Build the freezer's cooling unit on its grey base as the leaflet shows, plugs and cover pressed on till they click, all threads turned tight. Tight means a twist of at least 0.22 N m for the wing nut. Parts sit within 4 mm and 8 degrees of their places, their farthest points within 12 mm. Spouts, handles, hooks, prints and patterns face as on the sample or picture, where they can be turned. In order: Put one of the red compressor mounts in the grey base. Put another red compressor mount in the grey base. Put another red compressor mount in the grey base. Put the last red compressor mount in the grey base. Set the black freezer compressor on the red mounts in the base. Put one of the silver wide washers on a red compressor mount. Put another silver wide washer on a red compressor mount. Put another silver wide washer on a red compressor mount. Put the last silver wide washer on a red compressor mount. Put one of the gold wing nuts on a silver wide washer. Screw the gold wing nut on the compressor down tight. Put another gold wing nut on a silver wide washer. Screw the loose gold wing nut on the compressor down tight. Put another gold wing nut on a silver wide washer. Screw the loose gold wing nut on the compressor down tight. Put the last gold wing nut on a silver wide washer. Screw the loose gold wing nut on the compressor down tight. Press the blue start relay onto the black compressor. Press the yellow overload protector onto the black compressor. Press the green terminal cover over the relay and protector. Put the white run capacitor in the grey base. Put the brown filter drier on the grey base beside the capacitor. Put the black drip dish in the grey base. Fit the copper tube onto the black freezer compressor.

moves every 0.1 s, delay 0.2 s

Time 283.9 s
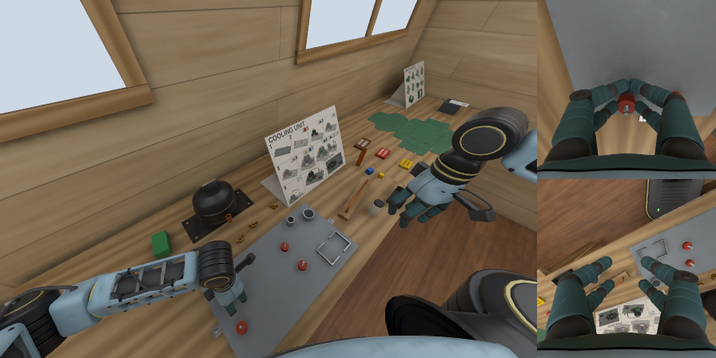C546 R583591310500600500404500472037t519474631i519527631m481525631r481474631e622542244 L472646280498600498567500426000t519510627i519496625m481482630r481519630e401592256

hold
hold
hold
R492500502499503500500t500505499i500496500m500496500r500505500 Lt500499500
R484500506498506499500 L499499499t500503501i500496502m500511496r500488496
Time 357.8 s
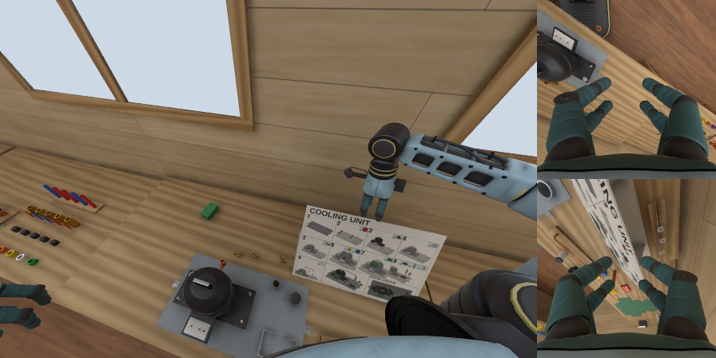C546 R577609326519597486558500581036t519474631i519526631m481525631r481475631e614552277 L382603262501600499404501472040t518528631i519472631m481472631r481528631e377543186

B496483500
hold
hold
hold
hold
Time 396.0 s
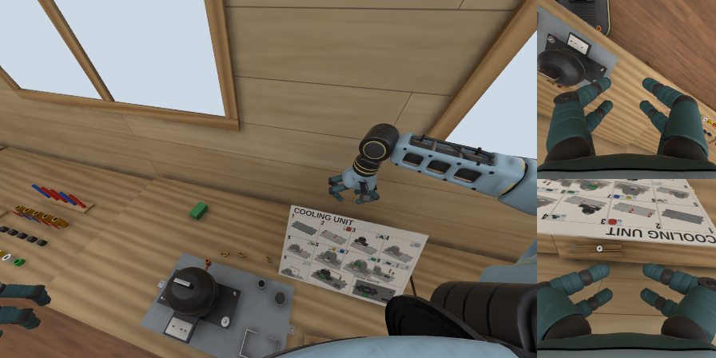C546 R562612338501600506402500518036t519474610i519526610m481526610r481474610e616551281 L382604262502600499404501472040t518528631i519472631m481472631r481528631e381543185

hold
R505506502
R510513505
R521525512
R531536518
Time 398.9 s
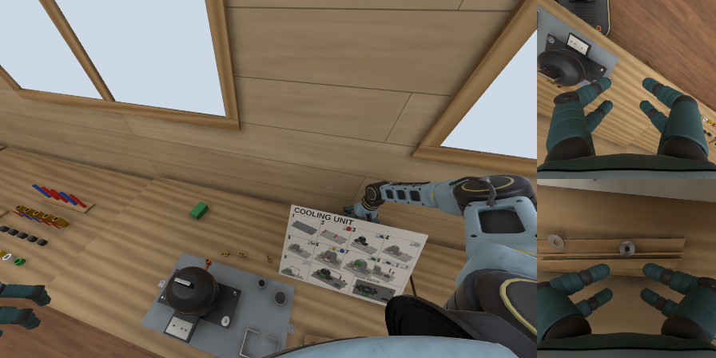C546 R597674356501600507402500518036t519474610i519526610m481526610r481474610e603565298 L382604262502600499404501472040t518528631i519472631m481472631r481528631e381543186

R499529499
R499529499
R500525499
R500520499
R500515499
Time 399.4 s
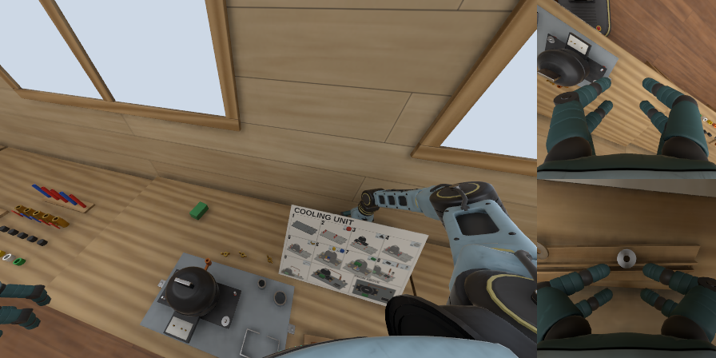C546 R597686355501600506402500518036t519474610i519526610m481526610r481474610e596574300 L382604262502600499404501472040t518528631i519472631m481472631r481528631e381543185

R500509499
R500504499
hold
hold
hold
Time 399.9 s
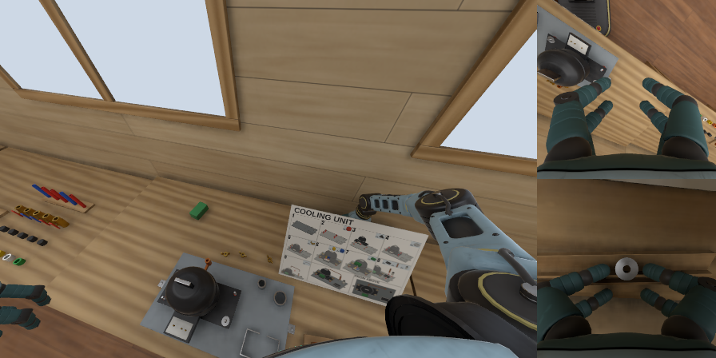C546 R597690356501600507402500518036t519474610i519526610m481526610r481474610e594578300 L382604262502600499404501472040t518528631i519472631m481472631r481528631e381543186

R500500499
hold
R500501499
hold
R500501499
hold
hold
R501499499
R501497500
R501496500t500499501i500501501
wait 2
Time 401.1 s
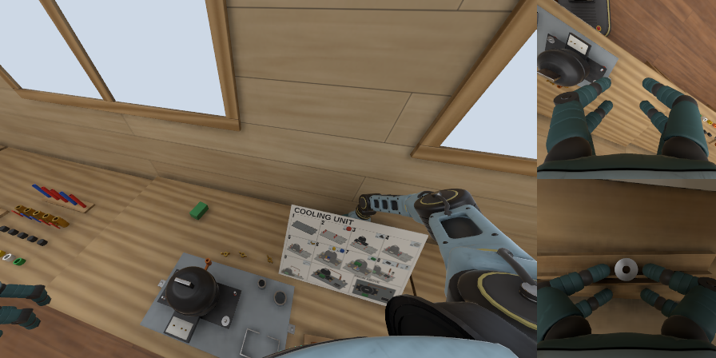C546 R597690356501600506402500518035t519474610i519526610m481526610r481474610e594579301 L382604262502600499404501472040t518528631i519472631m481472631r481528631e381543186

hold
Rt500501500
Ri500500499
hold
Rt500499500i500499500
R500499499t500502499i500497499m500497499r500503499
R500498499t500502498i500496499m500496499
Rt500503499r500503499
Rt500504499i500494499m500495499r500504499
Rt500505500m500495500r500506500
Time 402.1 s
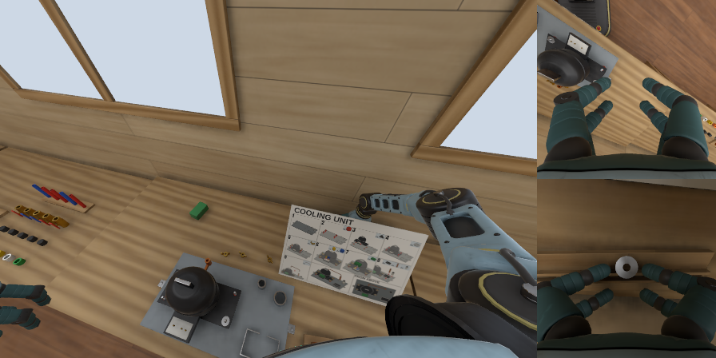C546 R597689356501600507402500518031t519476609i519523610m481523609r481476610e594578300 L382604262502600499404501472040t518528631i519472631m481472631r481528631e381543186

Rt500505500i500495500m500495500r500505500
Rt500505500i500495500m500495500r500505500
Rt500505500i500495500m500495500r500505500
Rt500505500i500495500m500495500r500505500
Rt500505500i500495500m500495500r500505500
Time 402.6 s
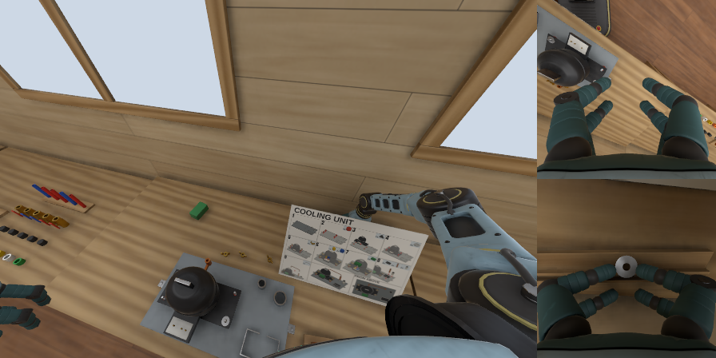C546 R597689356501600507402500518018t519483609i519516609m481517609r481483609e594578300 L382604262502600499404501472040t518528631i519472631m481472631r481528631e381543186

Rt500500499i500500499m500495500r500505500
Rt500500499i500500499m500495500r500505500
Rm500495500r500505500
Rm500495500r500505500
Rm500495500r500505500
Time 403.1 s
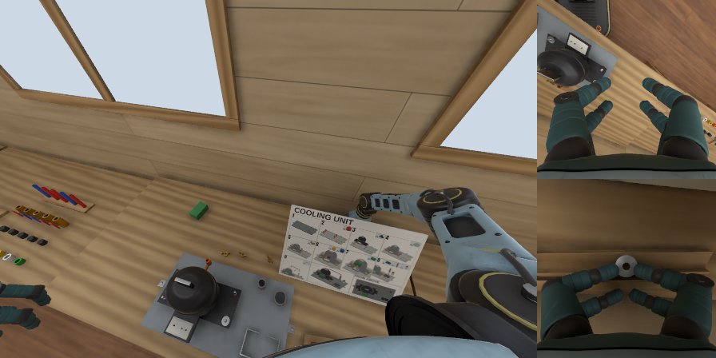C546 R597689356501600506402500518015t519484609i519516609m481509609r481490609e594578301 L382604262502600499404501472040t518528631i519472631m481472631r481528631e381543186

Rt500502499i500498499m500499499r500501499
Rt500503498i500495497m500498497r500503496
hold
Rt500504498m500497497r500503497
hold
Rm500498499
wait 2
R500496499
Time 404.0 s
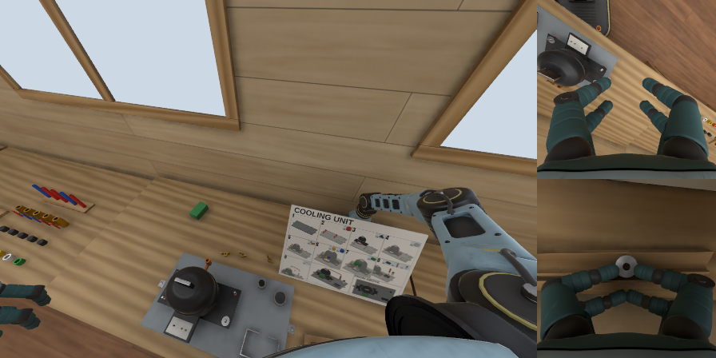C546 R597689356501600506402500518015t519485609i519516609m481506608r481493608e594578301 L382604262502600499404501472040t518528631i519472631m481472631r481528631e381543186

R500492499
R500489499
R500488498
R500487499
R501488499
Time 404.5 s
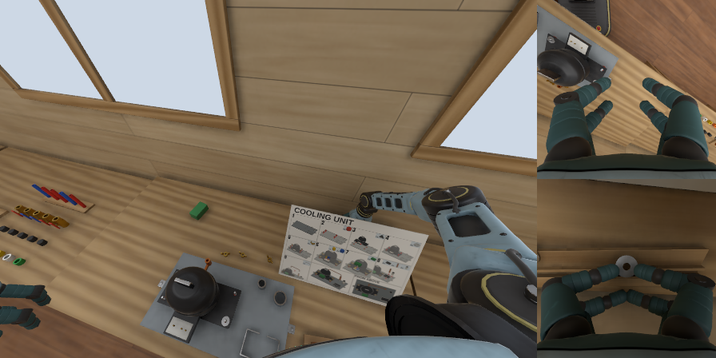C546 R597687356501600507402500518015t519485609i519516609m481506608r481493608e596576300 L382604262502600499404501472040t518528631i519472631m481472631r481528631e381543186

R500491499
hold
hold
hold
R494496500500501500500
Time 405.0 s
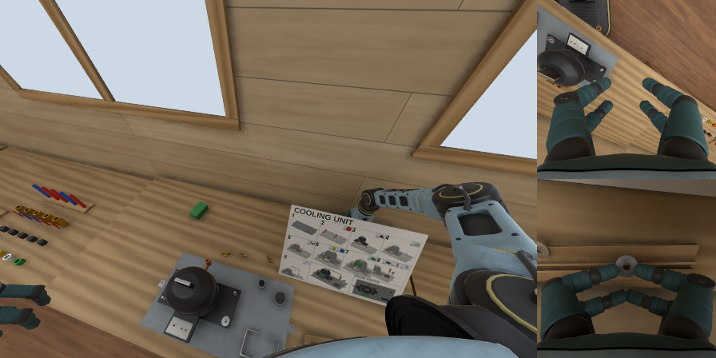C546 R597683356501600507402500518015t519485609i519516609m481506608r481493608e598572299 L382604262502600499404501472040t518528631i519472631m481472631r481528631e381543186

R485493502
R466491505498502500500
R448491508497504501500e482495516
R432490510496505501500e473496522
R425489512495505501500e466499524
R422489512495505501500e462501523
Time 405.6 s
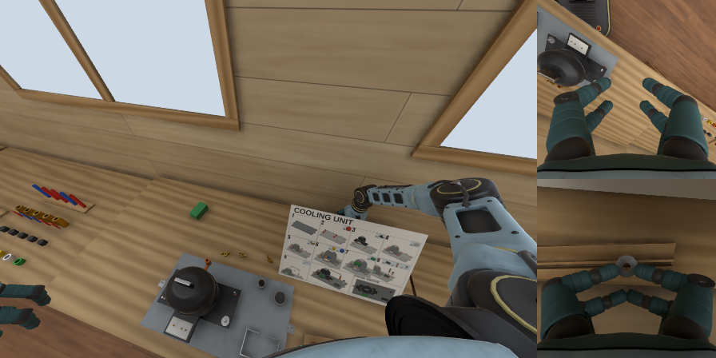C546 R588681357501600505402500521015t519485609i519516609m481506608r481493608e596571302 L382604262502600499404501472040t518528631i519472631m481472631r481528631e381543186

R422489511495505502500e458505522
R422489510495505502500e454506519
R422489509495505502500e450507516
R422490504495506502500e449508513
R421492498496506502500e451508509
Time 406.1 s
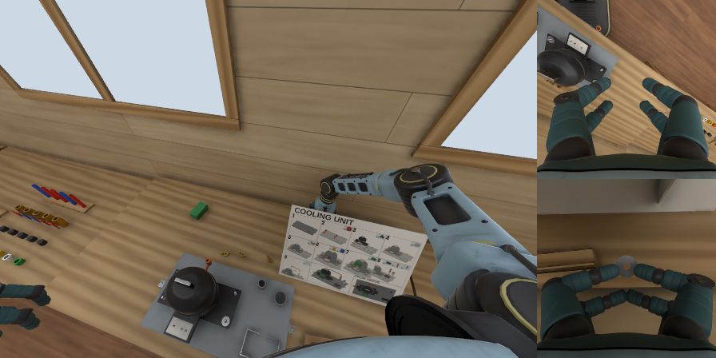C546 R555677362499600498404500528015t519485609i519516609m481506608r481493608e580571311 L382604262502600499404501472040t518528631i519472631m481472631r481528631e381543185

R422493488496506502500e455506506
R425494478496505502500e461503504
R431496466496505502500e470499503
R438498455496505502500e479497502
R447500445496504502500e486495502
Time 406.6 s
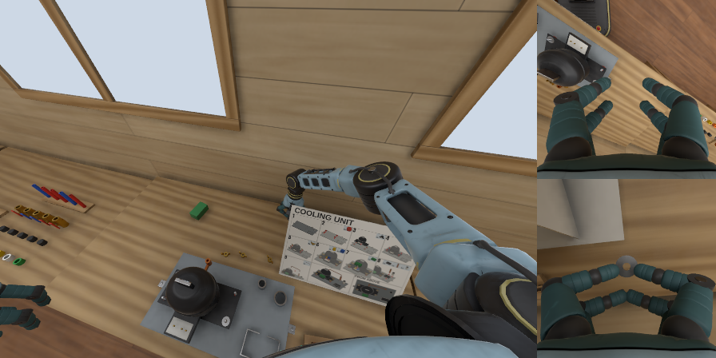C546 R519673359496599490407500537015t519485609i519516609m481506608r481493608e558573315 L382604262502600499404501472040t518528631i519472631m481472631r481528631e382543185

R454501438497504503500
R459503433497504503500
R461503430496504503500
R462503430495505503500e483500500
R463502430494506503500
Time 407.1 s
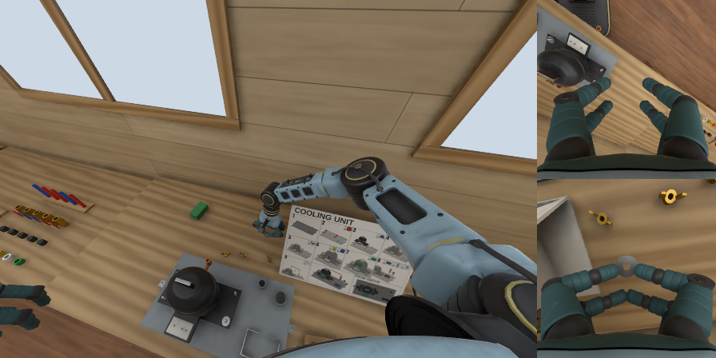C546 R498674338493599487409500542015t519485609i519516609m481506608r481493608e554571316 L382604262502600499404502472040t518528631i519472631m481472631r481528631e382543185

R465502431493508504500
R467501434492509505500
R471501442491510505500
R477502453492509505500
R486506469e491509495
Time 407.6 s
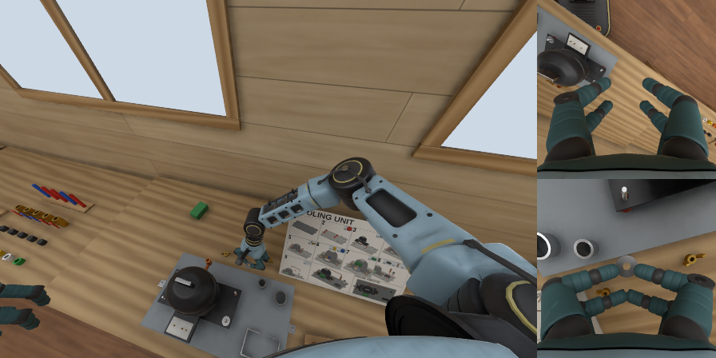C546 R482675309487597479414500551015t519485609i519516609m481506608r481493608e548572316 L382604262502600499404502472040t518528631i519472631m481472631r481528631e382543186

R493509483e493507496
R499508493499501501500e495505497
hold
hold
hold
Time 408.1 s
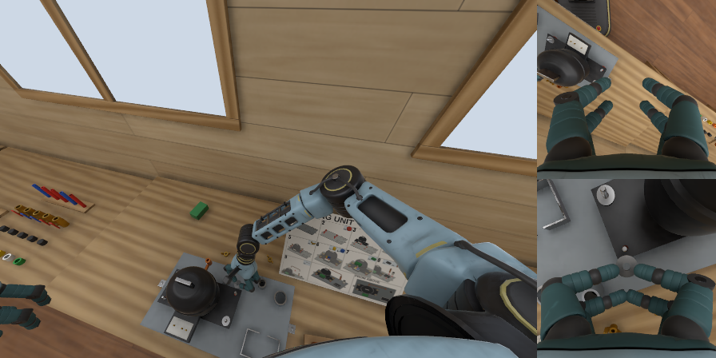C546 R475677295481595474418500558015t519485609i519516609m481506608r481493608e544576314 L383604262502600499404502472040t518528631i519472631m481472631r481528631e382543186

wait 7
R502499500
hold
hold
hold
hold
hold
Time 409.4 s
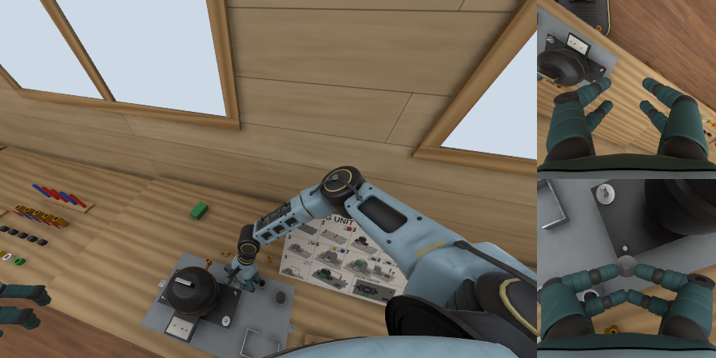C546 R475678296481595474418500558015t519485609i519516609m481506608r481493608e544576314 L383604262502600499404502472040t518528631i519472631m481472631r481528631e382543186

hold
R501500499
R500501498
R500502497
R499503497
R499503496
R499503496
R499504495
R499504495
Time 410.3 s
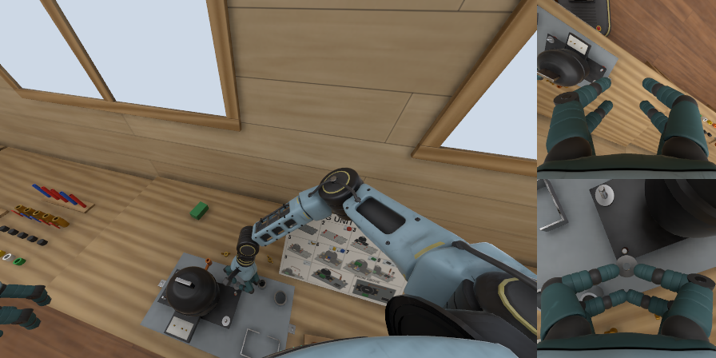C546 R474679295481595474418500558015t519485609i519516609m481506608r481493608e543577313 L383604262502600499404502472040t518528631i519472631m481472631r481528631e382543186

R499504495
R499504495
R499504495
R499504495
R499503496
